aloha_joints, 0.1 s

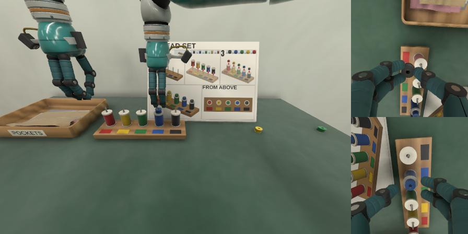R joints 90 11 -64 54 76 -91 -123, 526 68 117, 1 2 -100, -100 -4 -1, 35, tips 0 -27 146, 12 25 147, -12 25 147. L joints 107 67 -107 97 -73 66 46, 487 263 147, 1 -1 -100, 100 4 1, 11, tips 0 14 146, 12 -15 146, -12 -13 146. Torso joints 482. Base. Head 3 32. Camera 198 5 259, 85 5 -53, 5 -100 0
[1.869, 1.175, -1.871, 1.687, -1.274, 1.159, 0.811, 0.09, 0.000, 0.014, 0.146, 0.012, -0.015, 0.146, -0.012, -0.013, 0.146, 1.579, 0.198, -1.109, 0.942, 1.331, -1.593, -2.153, 0.28, 0.000, -0.027, 0.146, 0.012, 0.025, 0.147, -0.012, 0.025, 0.147, 0.482, 0.000, 0.000, 0.000, 0.054, 0.560]

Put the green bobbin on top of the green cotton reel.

[1.869, 1.141, -1.863, 1.674, -1.273, 1.159, 0.833, 0.00, 0.000, 0.007, 0.143, 0.012, -0.009, 0.144, -0.012, -0.007, 0.144, 1.549, 0.297, -1.094, 1.077, 1.341, -1.631, -2.119, 0.29, 0.000, -0.027, 0.146, 0.012, 0.026, 0.147, -0.012, 0.026, 0.147, 0.482, 0.000, 0.000, 0.000, 0.054, 0.560]
